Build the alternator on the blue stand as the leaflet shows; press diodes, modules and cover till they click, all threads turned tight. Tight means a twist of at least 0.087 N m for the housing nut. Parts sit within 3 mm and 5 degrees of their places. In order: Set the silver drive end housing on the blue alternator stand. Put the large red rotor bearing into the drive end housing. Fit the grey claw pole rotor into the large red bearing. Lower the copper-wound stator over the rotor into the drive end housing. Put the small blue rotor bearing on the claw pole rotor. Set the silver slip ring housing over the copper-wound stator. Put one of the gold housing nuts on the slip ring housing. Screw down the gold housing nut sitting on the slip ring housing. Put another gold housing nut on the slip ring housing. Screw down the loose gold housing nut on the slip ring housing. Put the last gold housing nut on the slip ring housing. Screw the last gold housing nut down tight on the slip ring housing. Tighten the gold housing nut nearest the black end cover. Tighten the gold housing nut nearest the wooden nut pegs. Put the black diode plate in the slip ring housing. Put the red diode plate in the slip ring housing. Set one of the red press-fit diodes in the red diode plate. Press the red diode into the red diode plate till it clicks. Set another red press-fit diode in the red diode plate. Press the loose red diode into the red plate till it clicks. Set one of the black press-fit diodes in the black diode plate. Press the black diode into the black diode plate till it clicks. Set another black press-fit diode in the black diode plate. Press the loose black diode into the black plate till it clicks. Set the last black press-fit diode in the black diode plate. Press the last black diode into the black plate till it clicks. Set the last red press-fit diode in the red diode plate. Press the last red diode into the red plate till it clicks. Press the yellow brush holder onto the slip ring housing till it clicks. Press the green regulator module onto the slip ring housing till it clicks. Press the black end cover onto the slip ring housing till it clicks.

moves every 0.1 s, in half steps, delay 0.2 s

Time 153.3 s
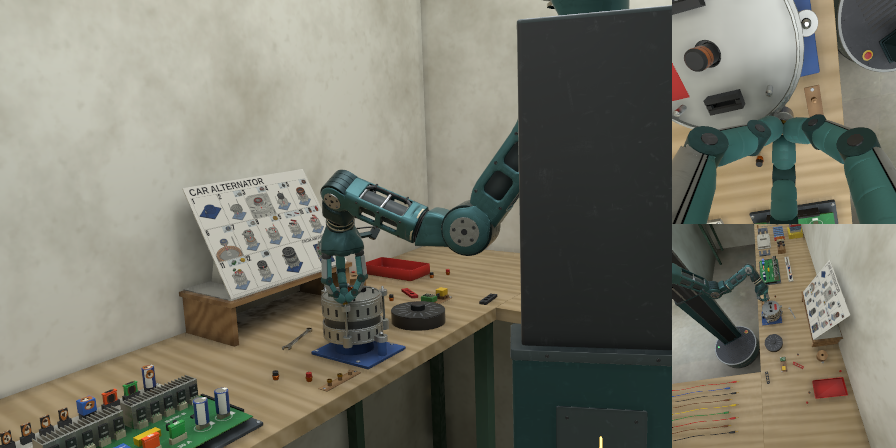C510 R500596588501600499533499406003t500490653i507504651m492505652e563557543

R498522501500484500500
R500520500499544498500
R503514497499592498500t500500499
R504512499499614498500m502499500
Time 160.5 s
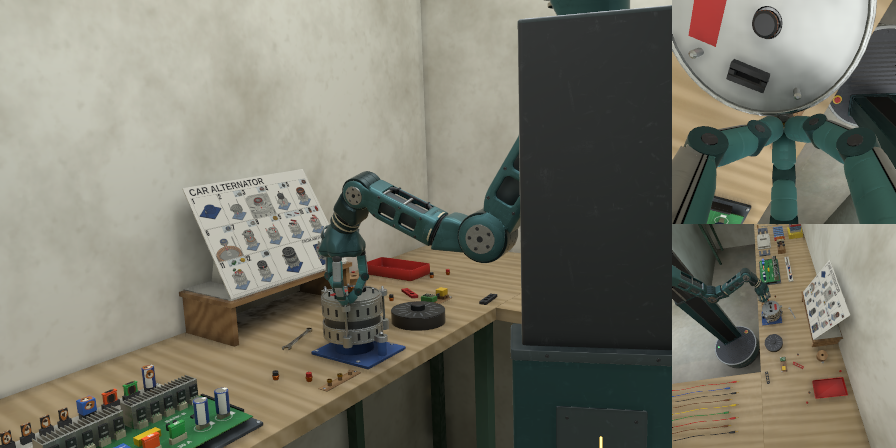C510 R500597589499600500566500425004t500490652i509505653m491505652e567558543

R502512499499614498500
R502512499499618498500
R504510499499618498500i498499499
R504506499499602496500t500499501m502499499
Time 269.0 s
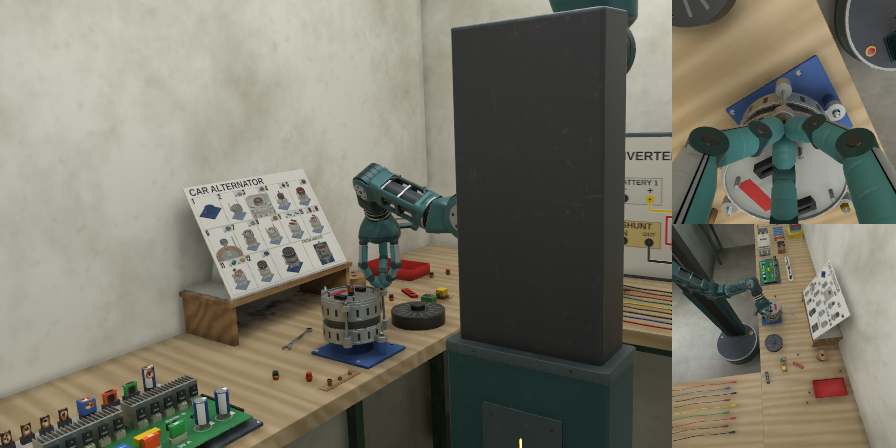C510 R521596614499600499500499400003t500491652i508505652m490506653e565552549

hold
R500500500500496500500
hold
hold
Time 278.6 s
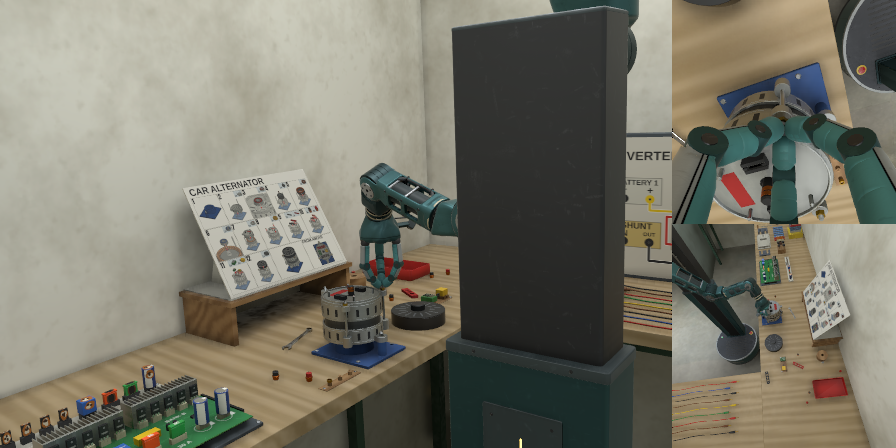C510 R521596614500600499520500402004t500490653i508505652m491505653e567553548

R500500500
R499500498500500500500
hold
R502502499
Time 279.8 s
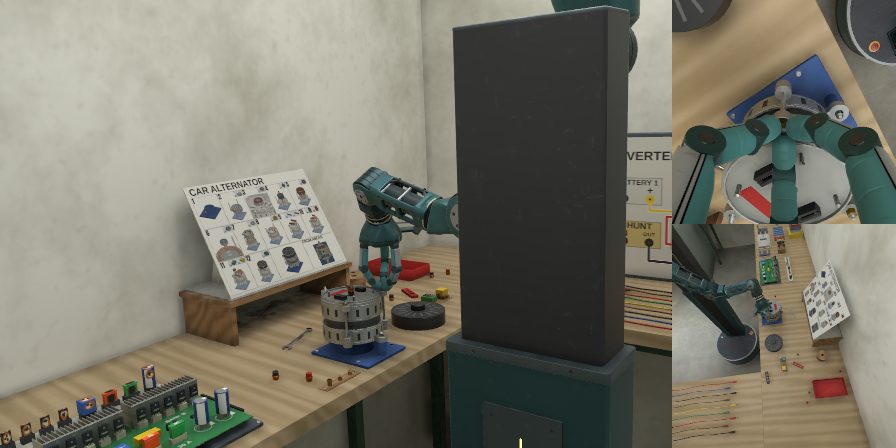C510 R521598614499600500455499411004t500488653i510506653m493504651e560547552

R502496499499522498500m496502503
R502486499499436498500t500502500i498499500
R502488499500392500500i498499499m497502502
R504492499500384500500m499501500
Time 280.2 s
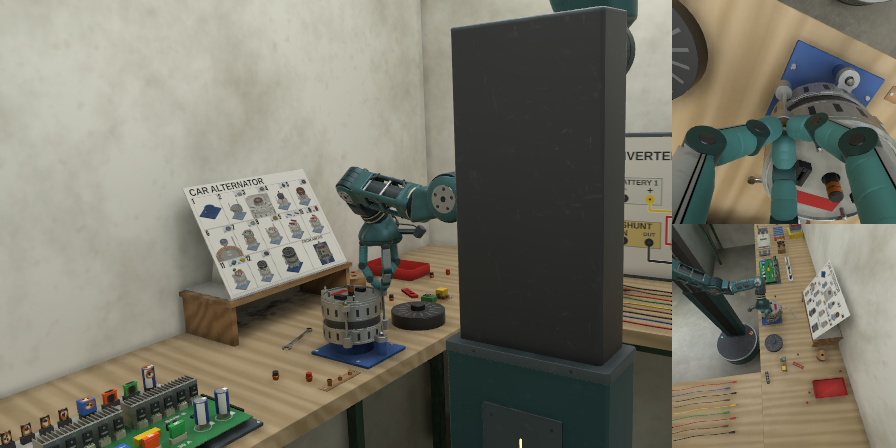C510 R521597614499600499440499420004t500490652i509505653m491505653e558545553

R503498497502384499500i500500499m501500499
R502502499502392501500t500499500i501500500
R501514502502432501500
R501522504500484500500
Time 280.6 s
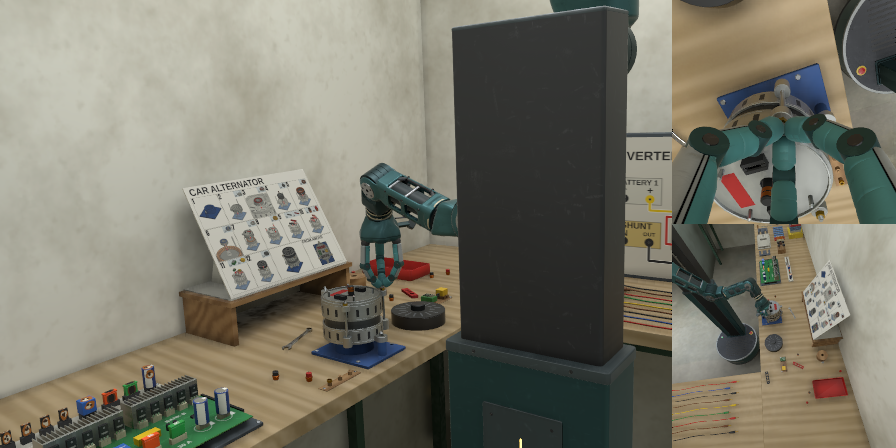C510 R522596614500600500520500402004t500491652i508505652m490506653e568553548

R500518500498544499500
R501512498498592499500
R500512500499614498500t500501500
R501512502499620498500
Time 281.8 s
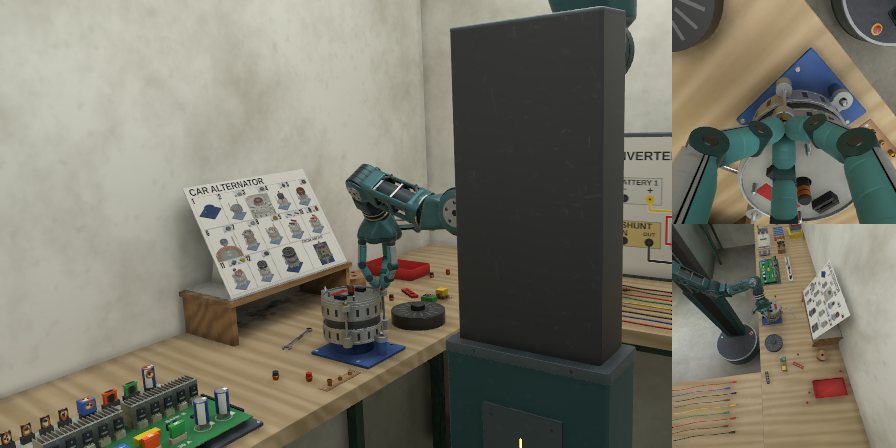C510 R521596614499600499478499402004t500491652i508505653m490506654e563550550

R503514503502432499500
R501522502500484500500
R499518498498544501500
R501514498498592501500
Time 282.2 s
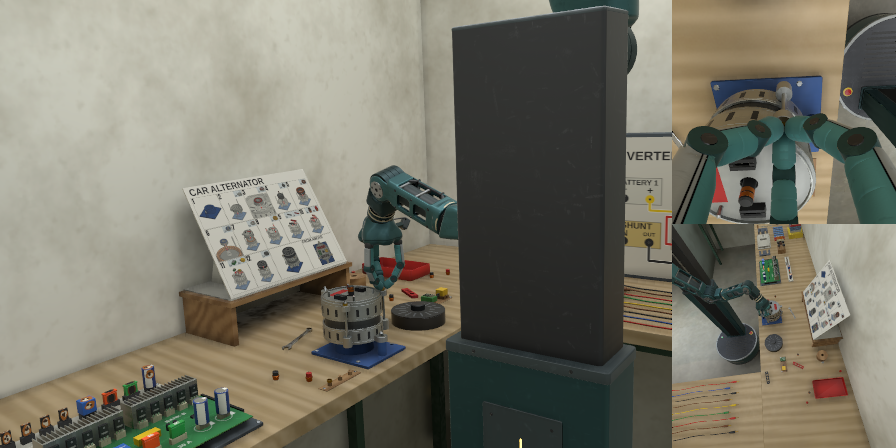C510 R521598614500600500528500404003t500490652i509505653m492505652e568554548

R500512500499614498500i499500500
R501512502499620496500t500501500
R501510502497620497500
R502506499499604496500m497502502
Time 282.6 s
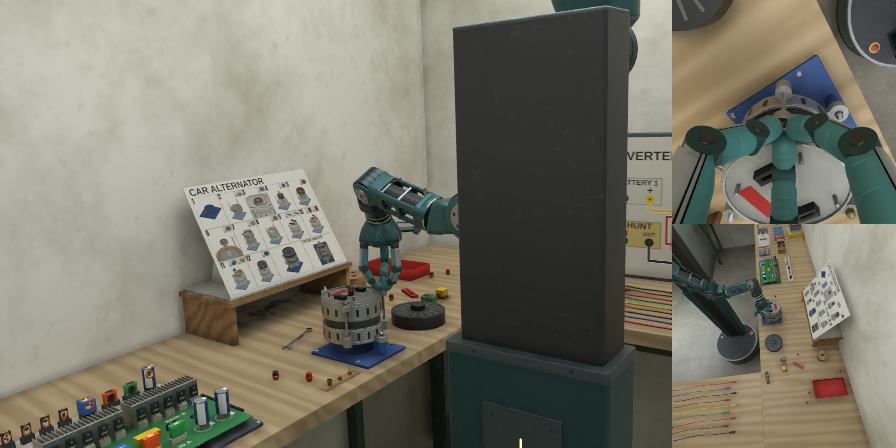C510 R521598614498600500455499411004t500489653i510506653m493504651e560547552

R502496499501524498500t500502500i498499499m496502503
R502486499499436498500
R502486499499394498500m497502502
R504494499502384499500
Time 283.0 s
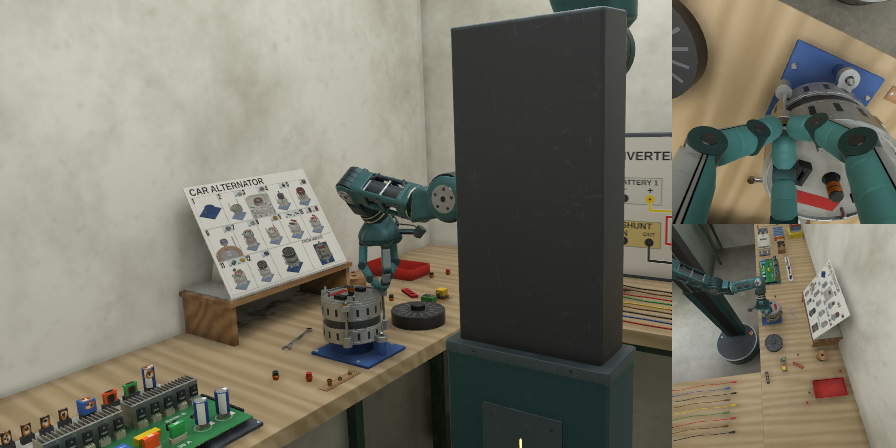C510 R521597614499600499440499420004t500490653i509505653m491505653e558544554

R503500497502384499500m501500499
R504498499502392499500t500499500
R503490503502432501500
R501480502501476502500
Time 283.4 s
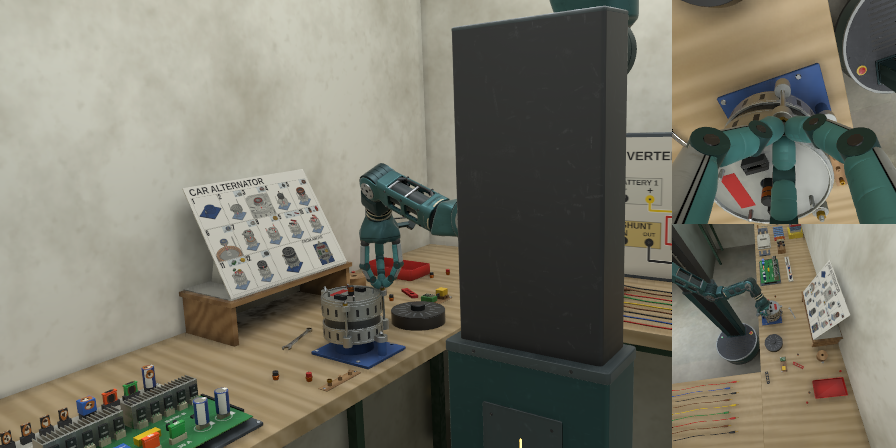C510 R522596614500600500520500402004t500491653i508505652m490506653e567553548

R499478498
R499480498
R500486500
hold
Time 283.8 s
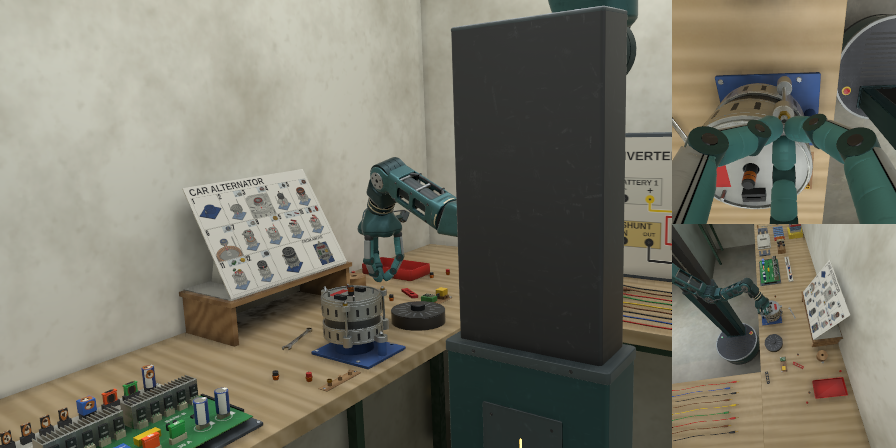C510 R522591614499600500530500405004t500490653i508505652m491505653e568553549

hold
hold
R495486489t500498500i503502500m498501500
R484472473500498500500t500492500i508504500m493504500
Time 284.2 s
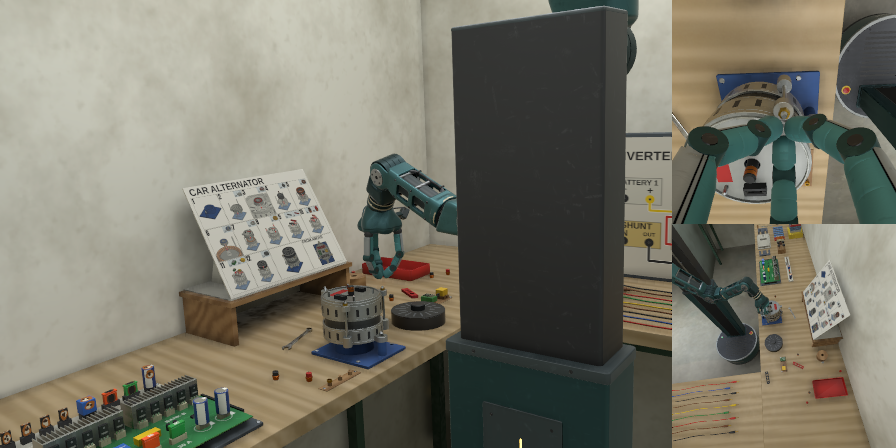C510 R522591614499600500530500405004t500490653i508505652m491505653e568553549

R469476446499496498500t500491500i508505500
R454488423499496498500
R447502411500496500500m497502500
R446516407500496500500
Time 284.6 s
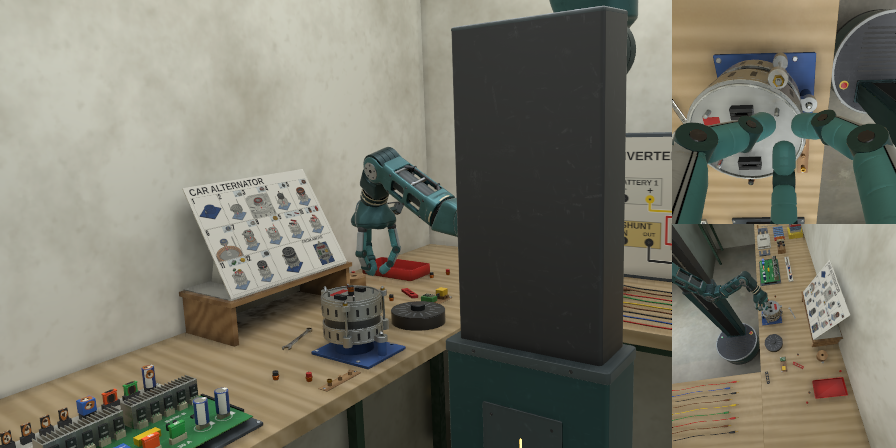C510 R515586604500600500532500405020t500481653i515509652m485509653e565554545

R446526409500496500500
R447534411500496500500
R448542415498496501500
R450550416498496499500
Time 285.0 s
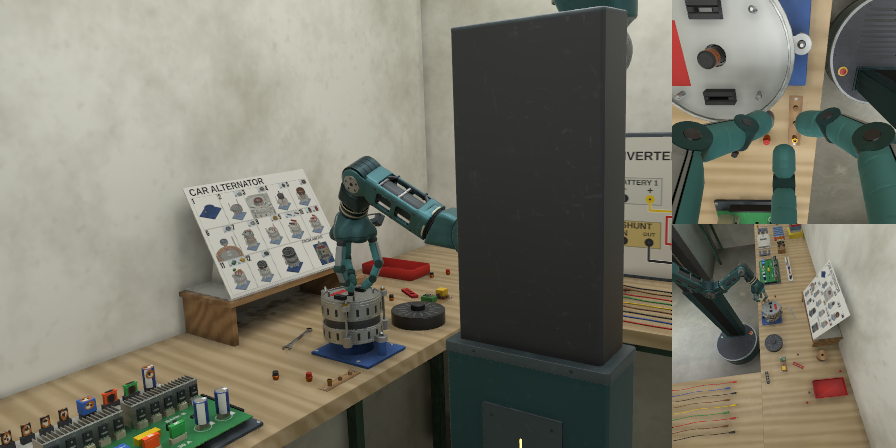C510 R503591584500600501535501406022t500481653i517510652m483510653e562557534

R454560423500496500500
R458568430500496500500
R468574444
R477574463
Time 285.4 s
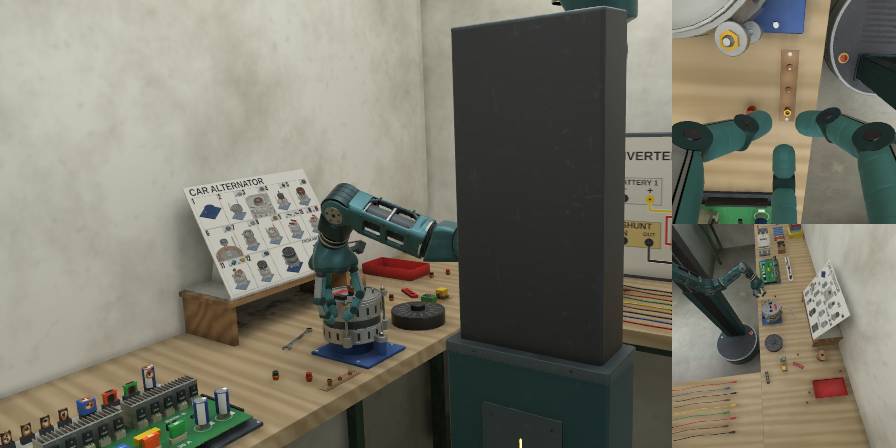C510 R493604567501600500538500407022t500481653i517510652m483510653e560558526

R488562480501498502500
R494542491
R499520498
R500504500
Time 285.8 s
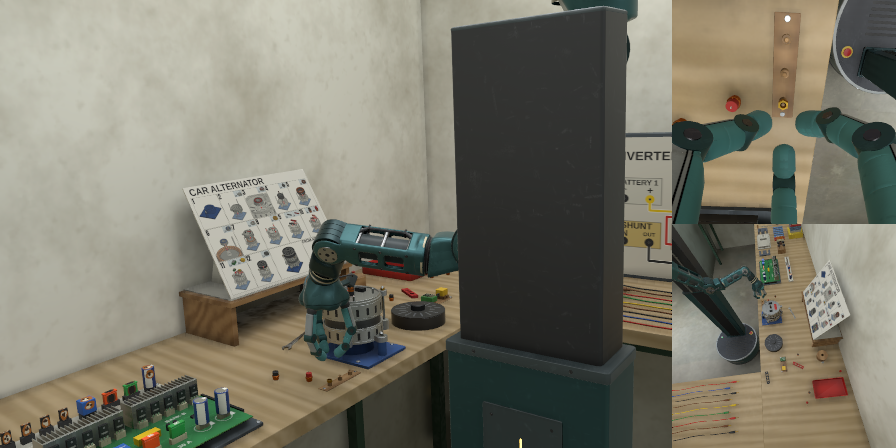C510 R490617561500600500539500408022t500481653i517510652m483510653e560558524

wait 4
R501500502
hold
hold
hold
R500508500500482500500
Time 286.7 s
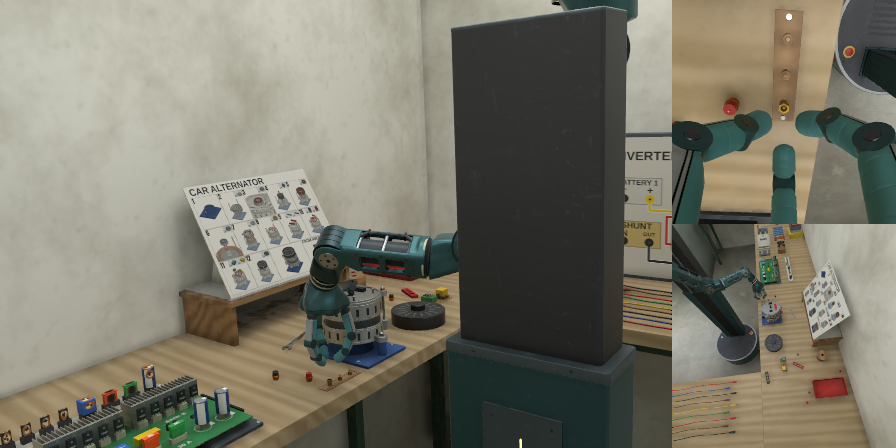C510 R490618561500600500539500408022t500481653i517510652m483510653e560558524

R500518500498460501500
R500526500498446501500
R500528500500442500500
R500530500500458500500
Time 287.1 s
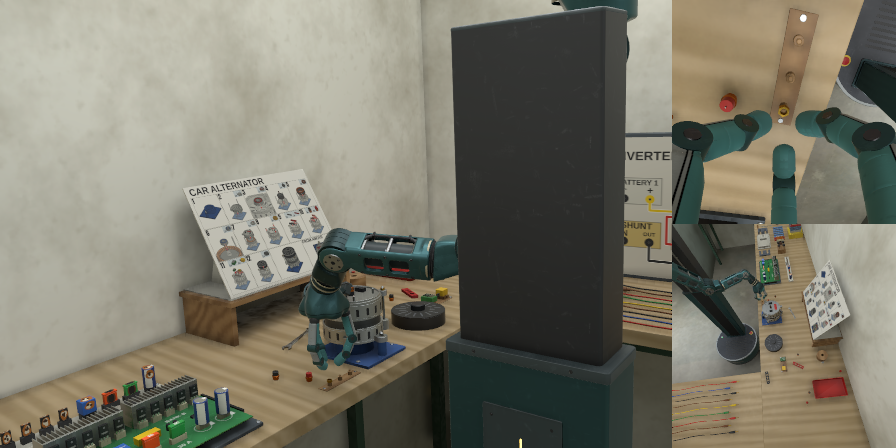C510 R490621561500600499560499420022t500481653i517510652m483510653e562559525

R500528500501478502500
R500528500501492502500
R502526499500498500500
R500516500
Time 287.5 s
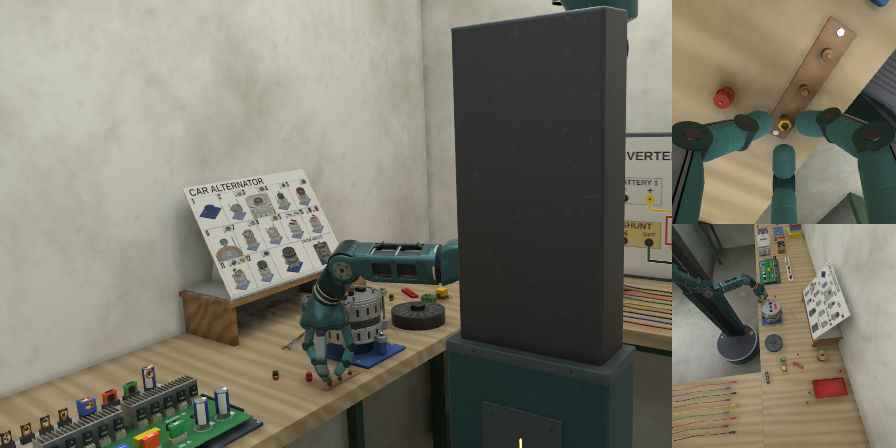C510 R490628561500600500576500435022t500481653i517510652m483510653e564560525

hold
hold
hold
Rt500506500i496498500m504497500
hold
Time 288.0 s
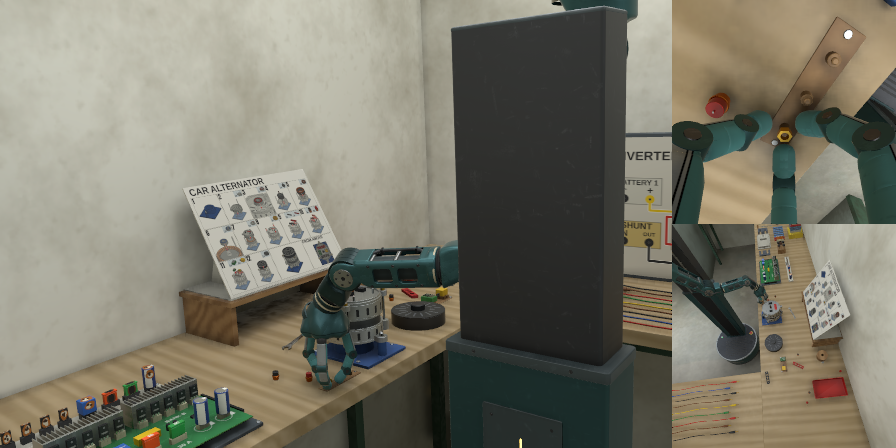C510 R490630561500600500576500435022t500481653i517510652m483510653e563559526

Rt500506500i496498500
Rt500506500i496498500m505497500
Rt500506500i496498500m505497500
Rt500506500i496498500
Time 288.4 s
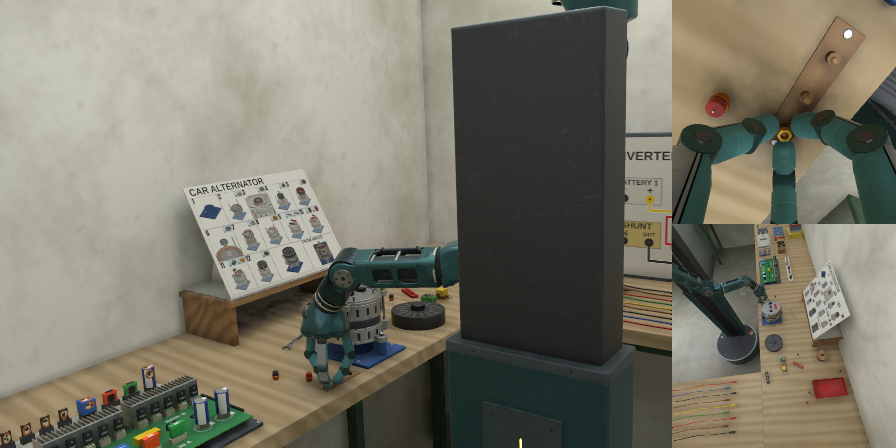C510 R490630561500600500576500435011t500487653i513507652m488507653e563559526

Rt500502499i499500500m501499499
Rt500505497i495497497m505497497
Rt500508495i491495494m510494494
Rt500510495i488493493m512493493
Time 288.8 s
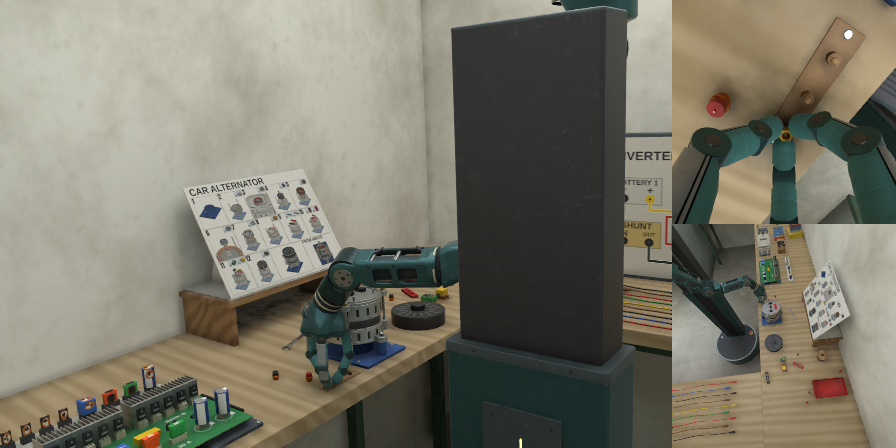C510 R490630561500600500576500435007t500490653i511507653m489506653e563559526

Ri489494494
Rt500509495
hold
hold
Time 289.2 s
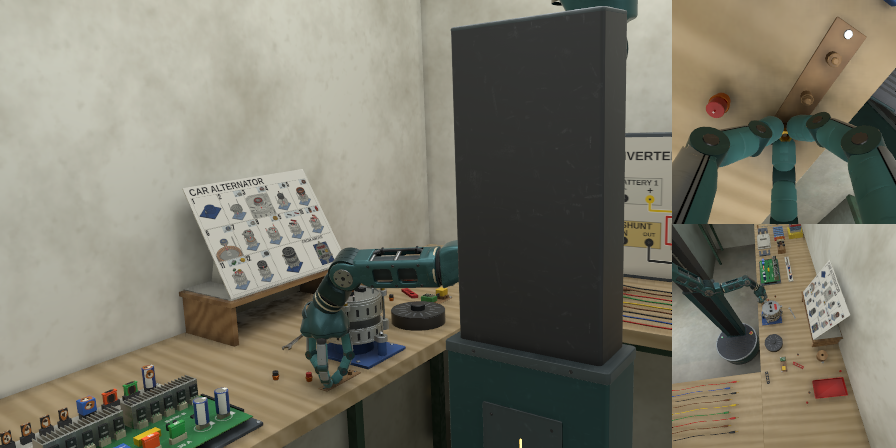C510 R490630561500600500576500435005t500490653i510506652m490506652e563559526

R502496499
R502492499
R500488500
R500484500
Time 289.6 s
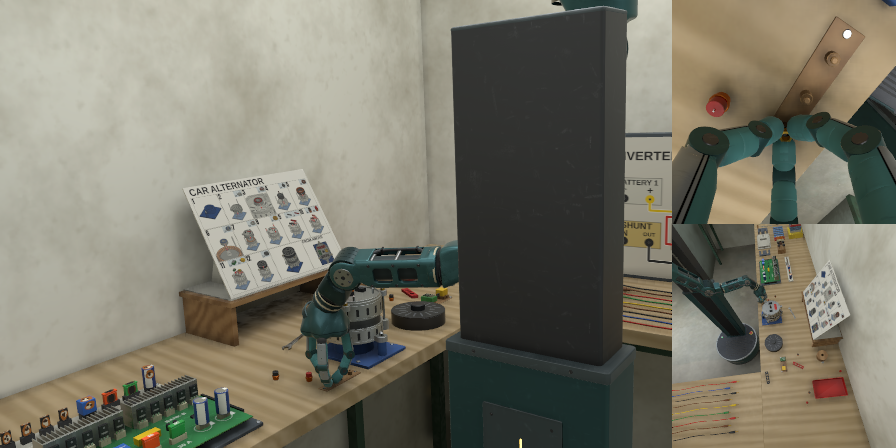C510 R490629561500600500576500435005t500491652i510506652m490506652e564560525

R500476500
R500470500
R498464501
R500464500
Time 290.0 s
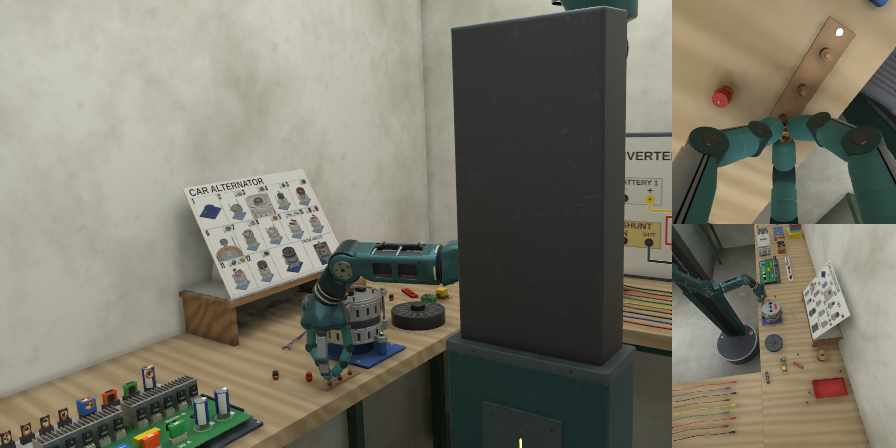C510 R490624561500600500576500435005t500491652i510506652m490506652e564560525

R500478500
R500492500
hold
hold
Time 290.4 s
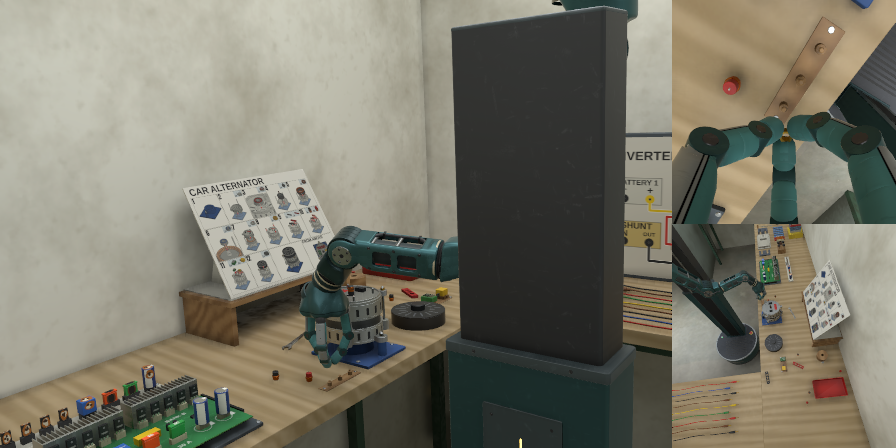C510 R490619561500600500576500435005t500491652i510506652m490506652e565560525

hold
B504500505
B512500515
B522500526
R503500503 B530501536
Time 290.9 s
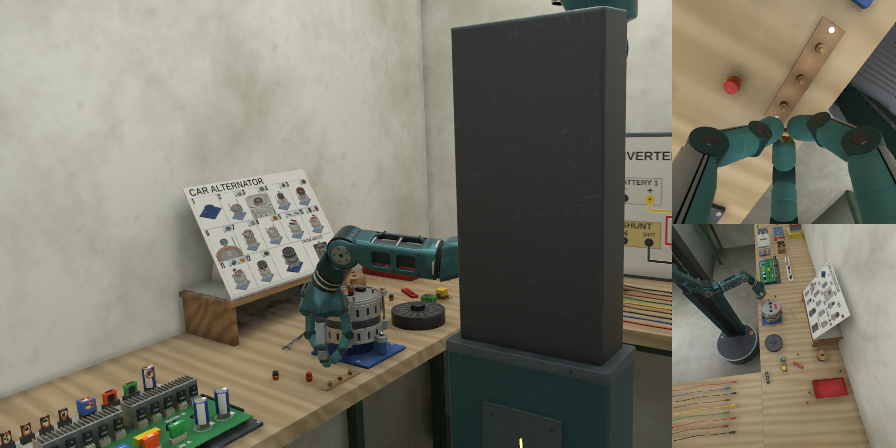C510 R490619561500600500576500436005t500491652i510506652m490506652e565560526

B538501545
B545502553
R500500500 B551503561
B556503568
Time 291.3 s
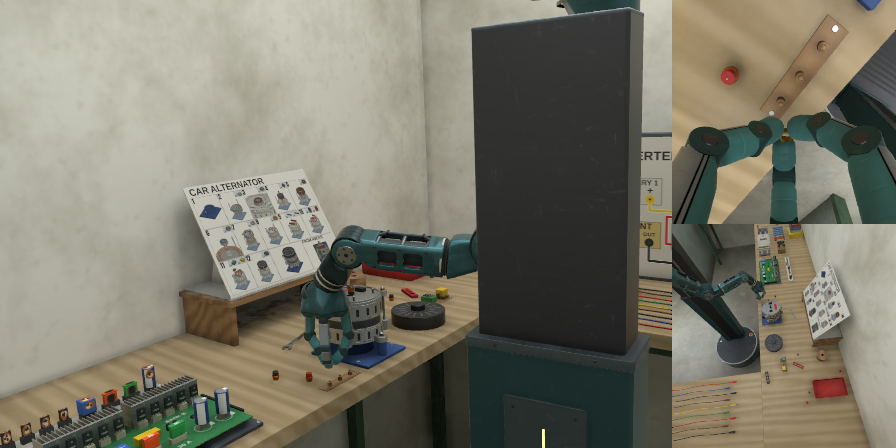C510 R492619560500600500584500445005t500491652i510506652m490506652e571560536

B560504571
B563504576
B565505578
B566505578
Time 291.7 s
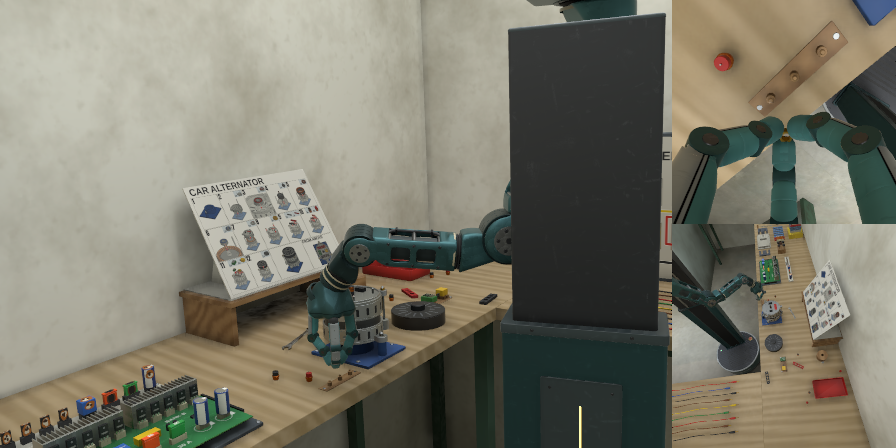C510 R494619559500600500593500464005t500491652i510506652m490506652e577560553

B565505577
R498502499500498500500 B562505575
R498502499 B559504571
B555504565
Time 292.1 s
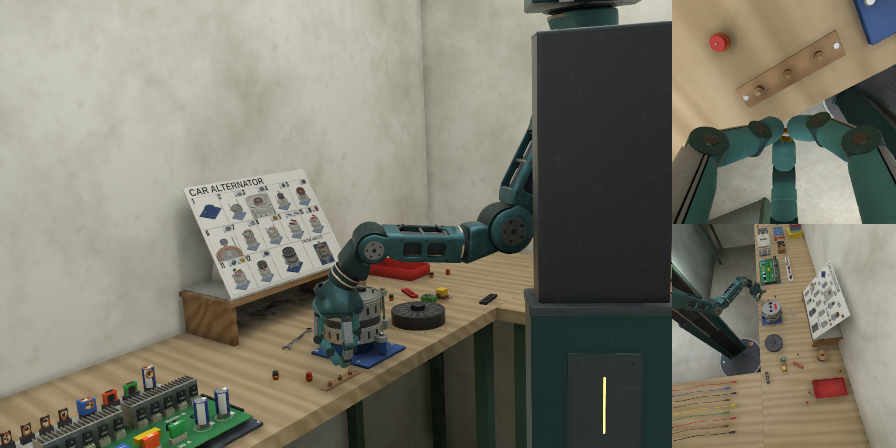C510 R498619559500600500599500487005t500491652i510506652m490506652e580560572

B550503559
B544503552
R500500500 B537502543
B529502533
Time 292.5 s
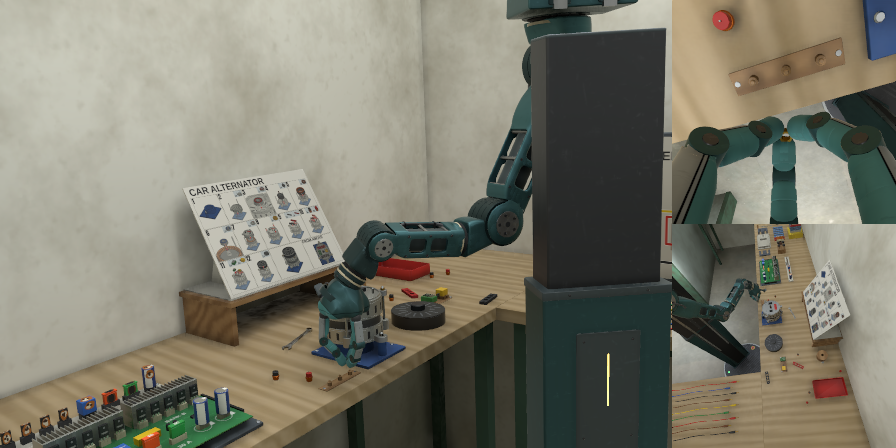C510 R500619560500600500600500508005t500491652i510506652m490506652e578560588

R499500498 B520501523
R499500496500502500500 B511501513
R499500498
hold
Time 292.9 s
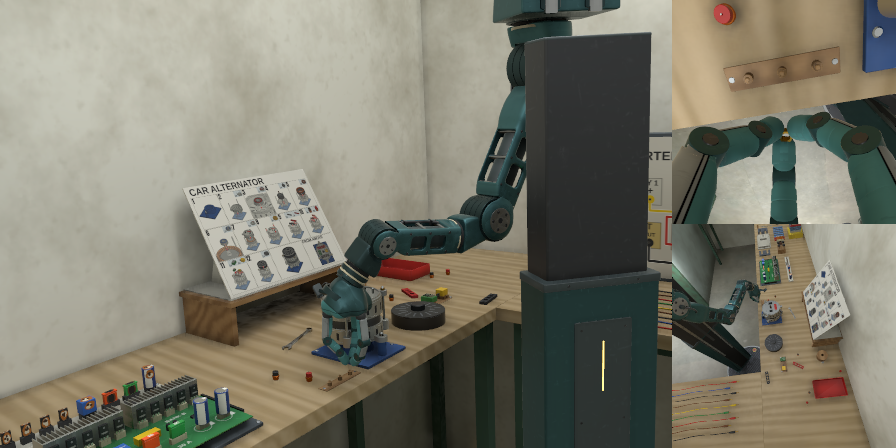C510 R501619561500600500599500517005t500491652i510506652m490506652e577560595

hold
hold
hold
hold
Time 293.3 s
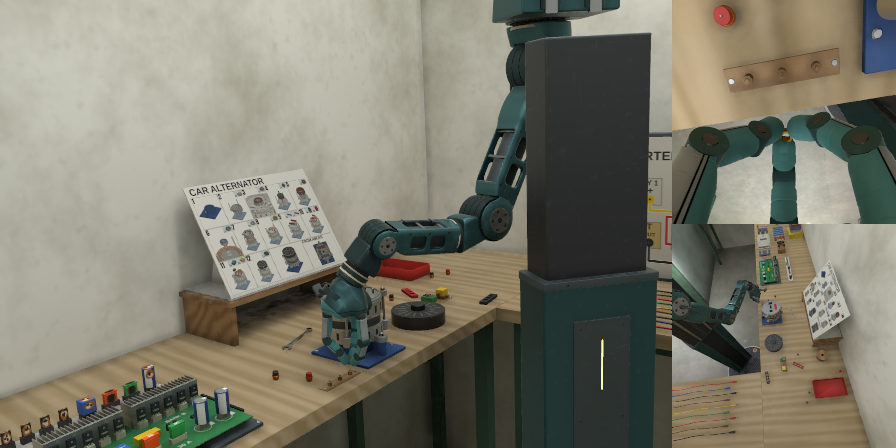C510 R501619560500600500599500516005t500491652i510506652m490506652e577560595

hold
hold
R499476502500502500500
R495450512500506500500
